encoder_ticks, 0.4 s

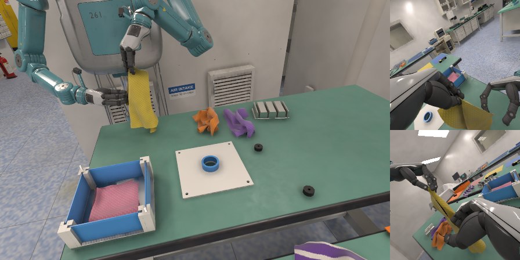R joints 4 31 -44 98 120 -26 -17, 311 14 163, -28 94 -17, 96 28 0, 31, tips 15 24 124, 21 70 126, 4 70 125. L joints 25 23 -35 136 28 -96 43, 366 66 272, -7 -24 -97, -95 30 0, 0, tips 13 -42 124, 25 -46 124, 2 -49 127. Torso joints 436. Base. Camera 1102 175 503, -81 10 -57, 18 98 -8
2095,2396,1542,3166,3412,1755,1849,31,15,24,124,21,70,126,4,70,125,2334,2309,1647,3590,2366,954,2535,0,13,-42,124,25,-46,124,2,-49,127,436,0,0,2048

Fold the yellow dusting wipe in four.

1999,2368,1557,3234,3371,1918,1834,31,15,24,124,21,70,126,4,70,125,2334,2309,1647,3591,2366,954,2535,0,18,-61,117,20,-36,120,4,-40,122,436,0,0,2048
